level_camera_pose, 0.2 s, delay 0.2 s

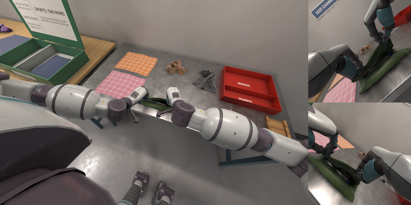R 96 573 392, -1 93 36, 1 -36 93, 0, tips 22 52 151, 28 70 154, 6 66 152. L -65 590 420, 15 87 47, -50 47 -73, 0, tips 21 -57 150, 32 -64 153, 6 -66 153. Base. Head 24 57. Camera 671, 0 84 54, 100 0 0
R524643348499593536501464593000t500500500i500500500m500500500 L484647355515587547450547427000t500500500i500500500m500500500 B500500500 E500500

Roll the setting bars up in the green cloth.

R523647342503588548507452587000t503525489i500480492m500495498 L482649353t504479489i497516492m500508496
